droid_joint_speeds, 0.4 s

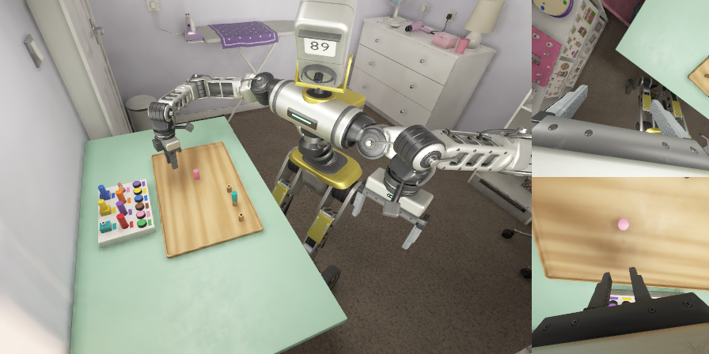R joints 57 69 -53 109 -99 99 41, 402 -346 109, 1 -1 -100, 9 100 -1, 32. L joints 20 110 6 120 120 -102 31, 282 372 297, 0 0 -100, 0 -100 0, 110. Torso joints 338. Base. Camera 742 462 781, -54 -51 -67, -71 70 3

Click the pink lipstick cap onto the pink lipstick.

[-0.25, 0.34, -0.01, 0.68, 0.05, -0.24, 0.40, 0.68, -0.01, 0.00, 0.01, 0.00, 0.00, 0.00, 0.00, 0.00, 0.000, 0.000, 0.000, 0.000]
